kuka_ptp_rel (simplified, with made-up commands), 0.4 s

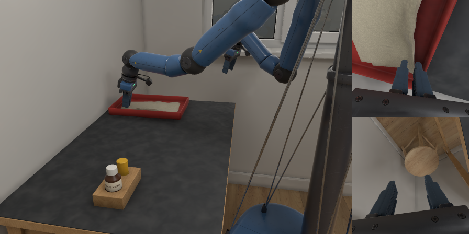R joints 17 6 122 0 -111 -17, 477 -335 137, 29 -8 -95, 1 100 -8, 54. L joints -3 42 49 2 -75 26, 730 178 51, 27 -5 -96, -38 91 -15, 14. Torso joints 677. Base. Camera -223 1117 531, 54 -75 -39, -82 -58 -2

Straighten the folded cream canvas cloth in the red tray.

R: PTP_REL {A1 -0.13, A2 0.02, A3 -0.01, A4 -0.08, A5 -0.02, A6 0.08}
L: PTP_REL {A1 -1.49, A2 -0.04, A3 3.18, A4 -4.14, A5 -4.94, A6 1.66}
